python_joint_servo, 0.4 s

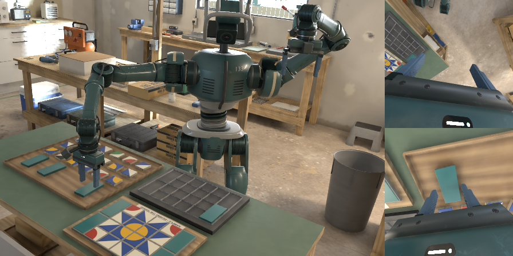R joints 97 65 -123 72 -78 66 38, 476 -505 45, 0 0 -100, -56 -83 0, 57. L joints 157 47 -119 99 -45 107 -132, 349 242 458, 1 0 -100, 0 100 0, 110. Torso joints 426. Base. Camera 1681 -238 750, -93 7 -37, 5 100 7
right.servo_j([1.696, 1.130, -2.139, 1.250, -1.365, 1.157, 0.655])
right.gripper.move(0.057)
left.servo_j([2.738, 0.815, -2.069, 1.733, -0.781, 1.860, -2.304])
left.gripper.move(0.110)
torso.move(0.426)
base.move(0.000, 0.000, 0.000)

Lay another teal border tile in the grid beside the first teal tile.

right.servo_j([1.645, 1.113, -2.137, 1.223, -1.355, 1.114, 0.645])
